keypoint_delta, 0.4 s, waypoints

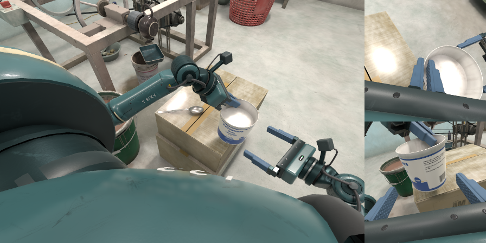R 228 457 270, -66 21 72, 74 0 67, 110. L 165 417 390, 76 64 9, 17 -5 -98, 7. Camera 963, 0 80 60, 100 0 0

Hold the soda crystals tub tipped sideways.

R497502504 L500500500498500507501499492
